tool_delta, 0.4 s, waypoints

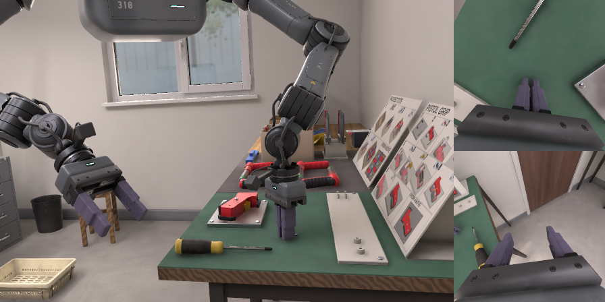R -189 211 619, 63 64 -43, -56 0 -83, 68. L 112 336 823, 0 100 0, -40 0 92, 8. Base. Camera 350, -1 17 99, 100 6 0

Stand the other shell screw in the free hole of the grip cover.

L506513424501513486498 B500500500
